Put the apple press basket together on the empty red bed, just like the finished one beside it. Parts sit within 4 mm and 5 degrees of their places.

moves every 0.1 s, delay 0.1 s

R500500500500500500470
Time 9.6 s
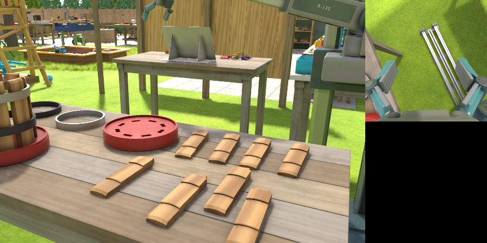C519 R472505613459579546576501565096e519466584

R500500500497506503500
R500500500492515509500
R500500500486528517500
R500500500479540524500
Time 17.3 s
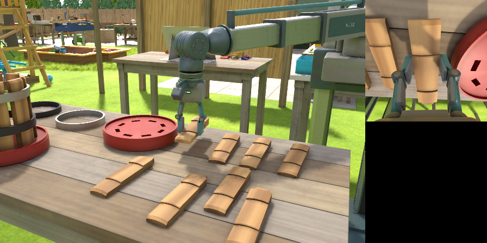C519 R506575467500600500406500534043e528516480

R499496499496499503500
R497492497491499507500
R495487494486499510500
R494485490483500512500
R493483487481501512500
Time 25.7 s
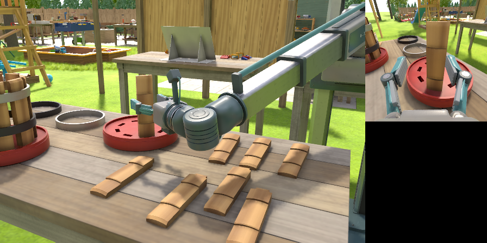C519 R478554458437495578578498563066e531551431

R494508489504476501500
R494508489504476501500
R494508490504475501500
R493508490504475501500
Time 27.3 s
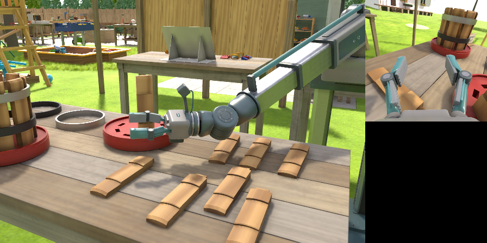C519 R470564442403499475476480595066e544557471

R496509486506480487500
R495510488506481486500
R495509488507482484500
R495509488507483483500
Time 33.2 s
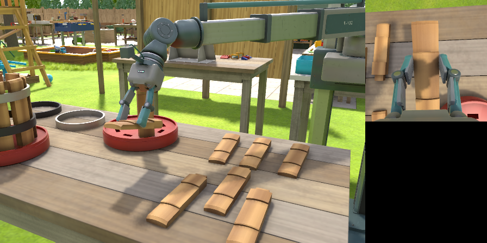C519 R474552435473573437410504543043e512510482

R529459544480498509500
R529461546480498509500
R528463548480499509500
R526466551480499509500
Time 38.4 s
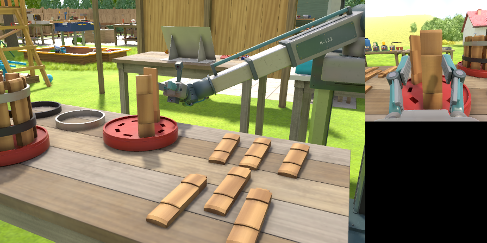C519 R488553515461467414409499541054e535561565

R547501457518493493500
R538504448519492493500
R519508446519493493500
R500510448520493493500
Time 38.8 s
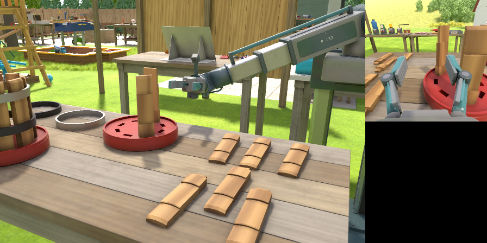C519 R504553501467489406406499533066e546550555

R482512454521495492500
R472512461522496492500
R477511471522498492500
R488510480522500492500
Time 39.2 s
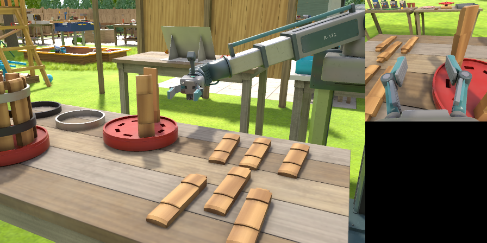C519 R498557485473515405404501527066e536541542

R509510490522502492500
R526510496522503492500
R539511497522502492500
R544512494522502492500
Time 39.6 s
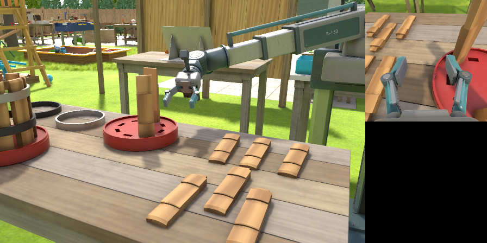C519 R501561482474542413404503529066e542531536

R541513487523501492500
R536513481523501492500
R530512473523501493500
R527513469522502493500
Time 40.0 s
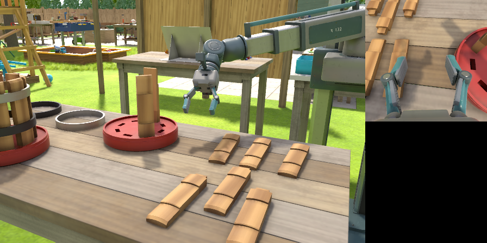C519 R515565477478566428405503532066e552523524

R527513468522502493500
R527515471522502493500
R525518476522502493500
R521520481521502494500
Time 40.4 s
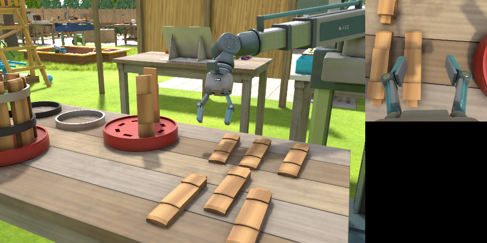C519 R525570466483584448406502535066e557519505

R514519487518502495500
R509517491514502497500
R504511496508501498500
R502506498
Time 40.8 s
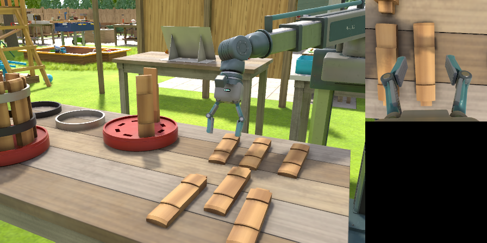C519 R529576462487593466407500537066e558520493

hold
hold
hold
R499510498
R499519497
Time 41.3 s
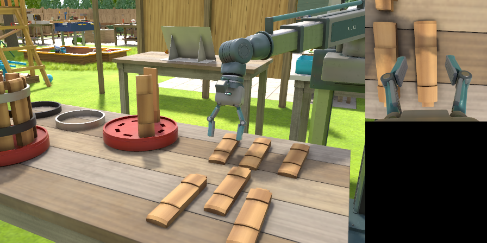C519 R530577461487594468407500537066e558521493

R498524496
R499520496
R499512497
R500506499
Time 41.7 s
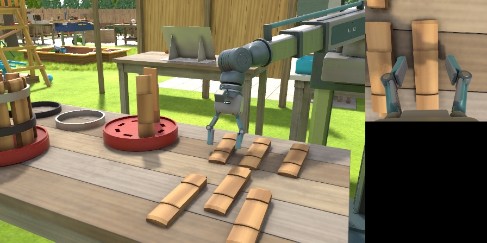C519 R529584460487594468407500537066e557527492

hold
hold
hold
R500500500501501500460
R500500500501501500460
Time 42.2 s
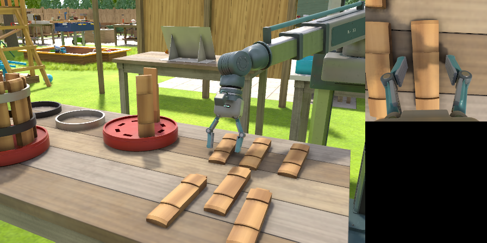C519 R529585460487594468407500537066e557528492

R500500500500500500460
R500500500500500500460
R500500500500500500460
R500500500500500500460
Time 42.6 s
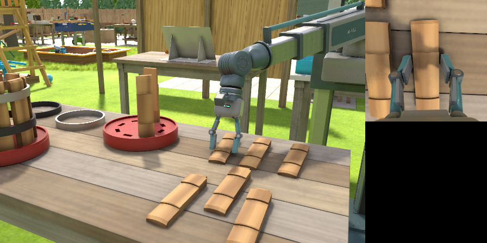C519 R529585460487594468407500538043e557528492

R500500500500500500490
R500500500500500500490
R500498500500500500490
R500488500
R500476500
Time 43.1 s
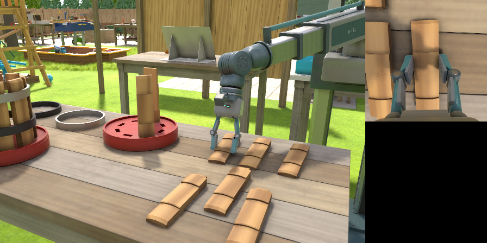C519 R529585460487594468407500538043e557527492

R500469500
R500470500
R500480500
R500490500
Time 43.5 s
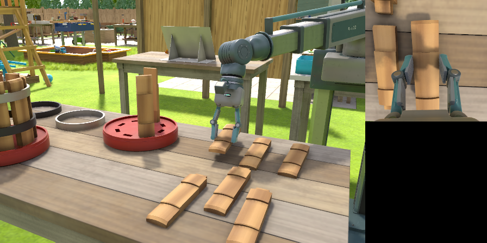C519 R529575460487594468407500538043e557519492

hold
hold
hold
R498496501496501503500
R496492501492502507500
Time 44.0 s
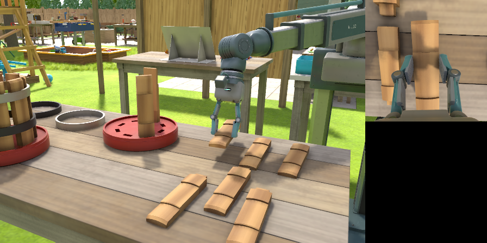C519 R529574460487594468407500538043e557518492

R493488503488504511500
R491486505486505514500
R488486507484506515500
R486486508484507516500
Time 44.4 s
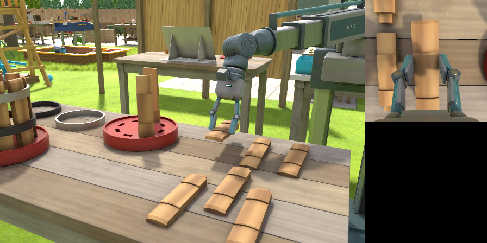C519 R527570461474586457410494542043e563519500

R485486508484507516500
R486486507485508517500
R486486507485508517500
R487485507486509517500
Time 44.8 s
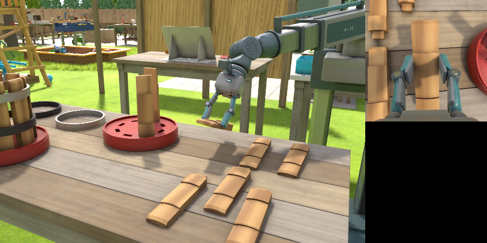C519 R522565464454570445416486552043e570523508

R487484507487510517500
R487485507488511517500
R486486507489512518500
R486487508490513518500
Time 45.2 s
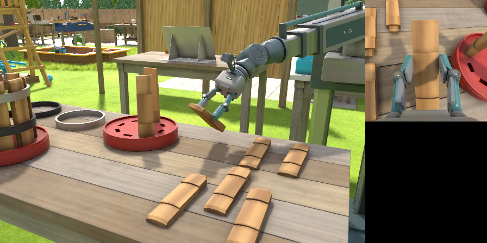C519 R517560466435550442426478564043e576528511

R485488509490513518500
R486488509490514517500
R486488509491514517500
R487488508491514517500
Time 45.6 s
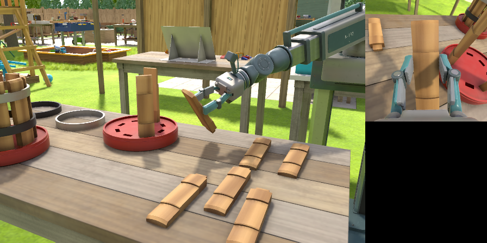C519 R512556469419528449442473577043e579535510

R488486507491514517500
R488485506491514517500
R489484506491515516500
R489484505491516515500
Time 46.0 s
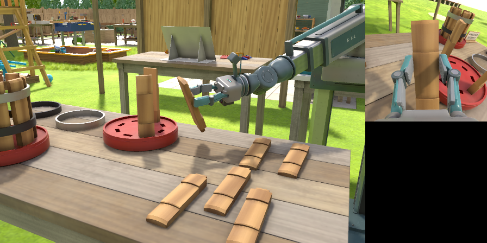C519 R508551471408505462462472588043e580541505

R489485506492518514500
R488485507492519512500
R488487507492520511500
R488489507492520510500
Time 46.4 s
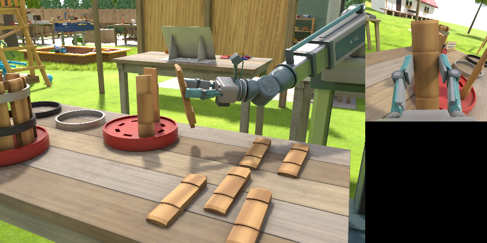C519 R504546473402487482485477596043e578545496

R488492507492520510500
R488494507493521510500
R488496507493521509500
R488498505493521509500
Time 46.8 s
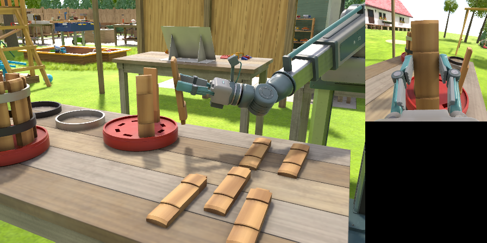C519 R500543476403475508511486598043e572550485

R487501506493521509500
R486505507493520508500
R484508508495516507500
R481511509496511505500
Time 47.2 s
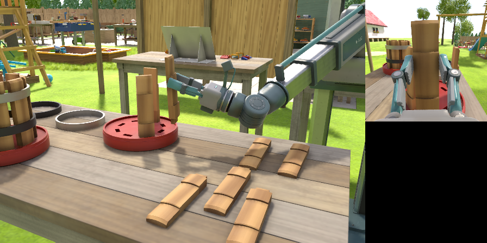C519 R495544478411468533536496593043e562555474

R480514510498506503500
R481516510499503501500
R487512507
hold
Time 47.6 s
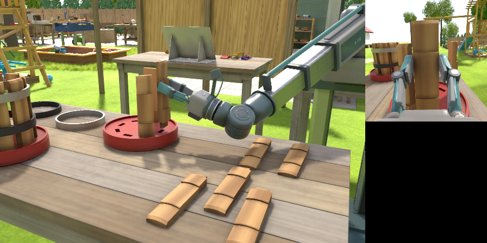C519 R488549481415466540543500590043e555560473

hold
R500500500
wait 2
R500502500
R500505500
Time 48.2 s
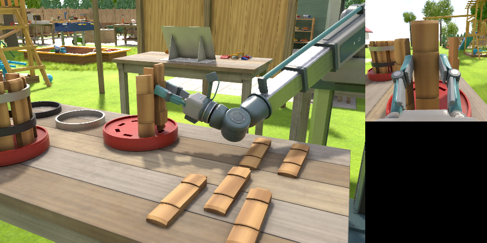C519 R488550482415466540543500590043e554560473

R500507500
R499508500
R500509500
R500510500
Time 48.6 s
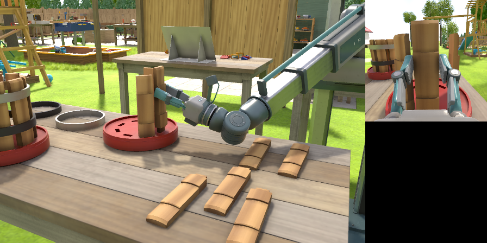C519 R487552482415466540543500590043e554563473

R500511500
R500511500
R500508500
hold
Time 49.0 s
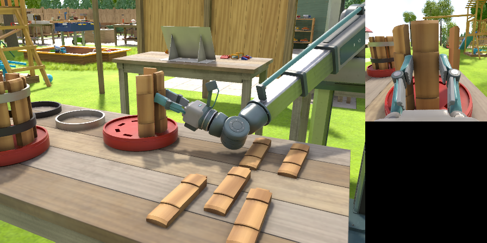C519 R487556482415466540543500590043e554566473

hold
R500501500500500500510
R500501500500500500506
hold
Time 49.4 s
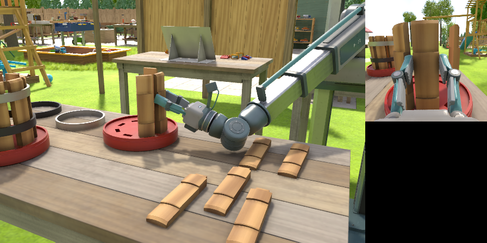C519 R487556482415466540543500590050e554567473

hold
hold
hold
hold
hold
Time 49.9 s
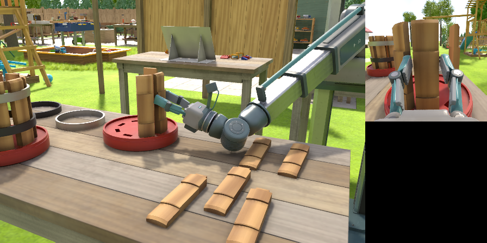C519 R487556482415466540543500590049e554567473

R512495494
R523490488500499499517
R531487483501493498500
R529489482503487496500
R523494481505481494500
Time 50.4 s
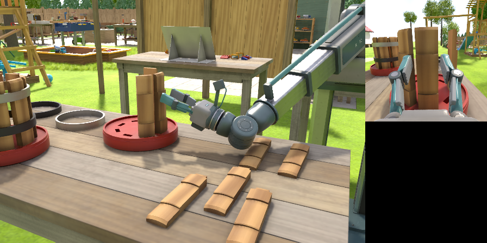C519 R495553478413467536539499592054e563562473

R518498480506479493500
R513502478506478492500
R510505477506477492500
R508508475506477492500
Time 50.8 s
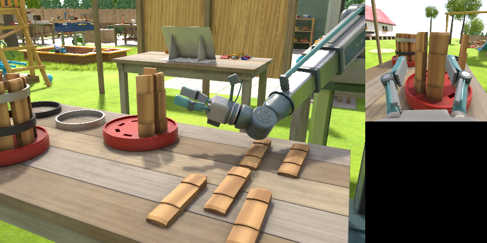C519 R501553471405473512515490598066e573558480

R507509475507477492500
R507509472507478492500
R508509471507478491500
R508510469507478490500
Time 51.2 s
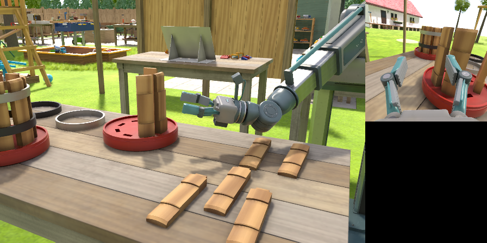C519 R503556461403482484488482598066e576556486

R508511468507478489500
R508511467508480488500
R508512467508481487500
R508512466509482485500
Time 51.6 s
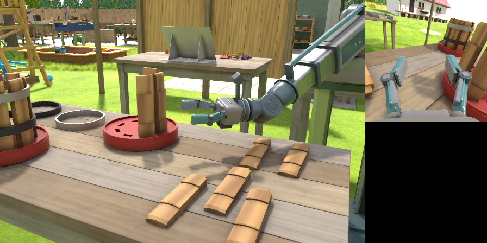C519 R506559450408497460461477589066e576551488

R508512465509483484500
R509510464509484483500
R510509462509484483500
R512506459509485483500
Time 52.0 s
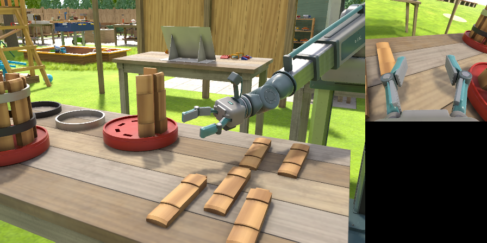C519 R509563438420518443441478577066e572544485

R514505457510485483500
R516504454511486483500
R518504453511486482500
R518505452512487482500
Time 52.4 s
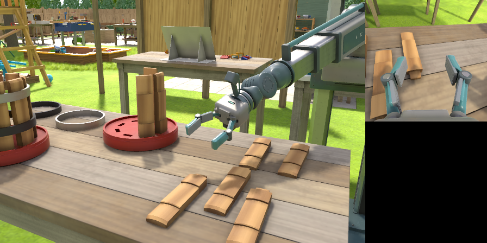C519 R514565423436540434424483563066e568535475

R518506452514489483500
R517506452516491484500
R518507452517493484500
R517507453518494484500
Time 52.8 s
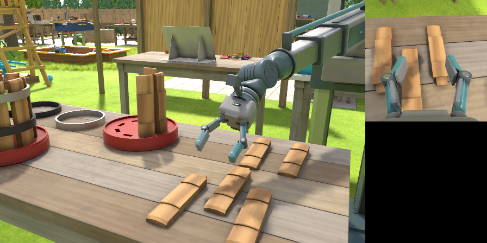C519 R520567407455562436414490551066e562527458

R518507453519495485500
R519508454520496485500
R519509456520497486500
R517512461519498486500
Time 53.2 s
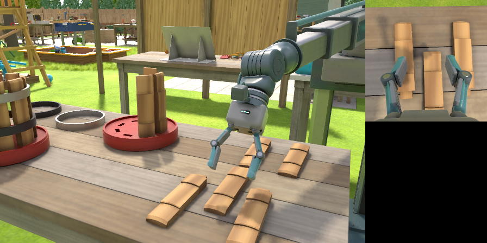C519 R526570391471582451411495544066e558520434

R514516468519498487500
R509517477516499489500
R506517486513499492500
R503511493508499495500
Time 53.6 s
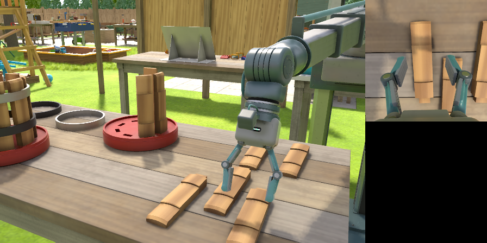C519 R530575380485594469409499542066e554520416

R501506498
hold
hold
hold
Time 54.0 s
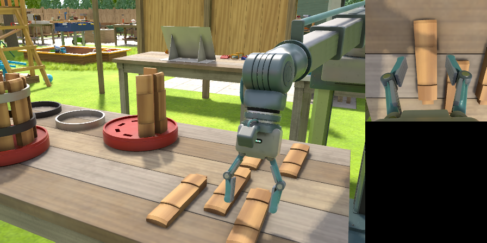C519 R531577379488596474409500541066e553521414

R499510498
R499519497499501500500
R499524496
R499521497
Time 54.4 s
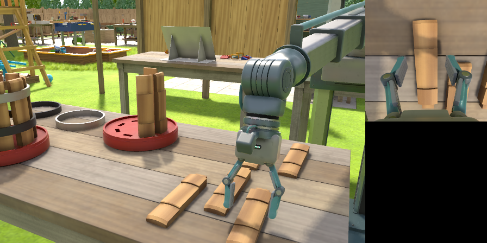C519 R531582378488596473409500542066e553525413

R499512499
hold
hold
R500501500
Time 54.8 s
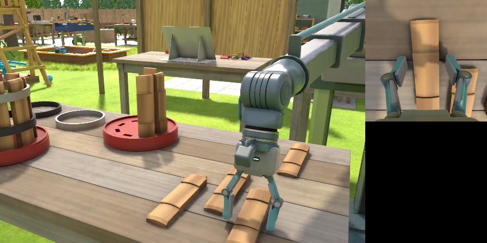C519 R530585378488596473409500542066e552528413

hold
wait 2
R500500500500500500460
R500500500500500500460
R500500500500500500460
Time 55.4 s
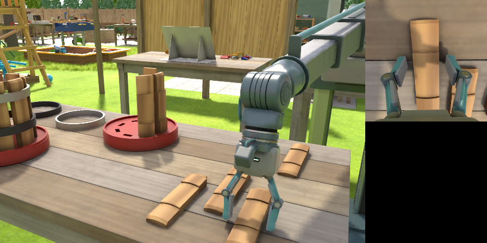C519 R530585378488596473409500542065e552528413

R500500500500500500460
R500500500500500500460
R500500500500500500460
R500500500500500500490
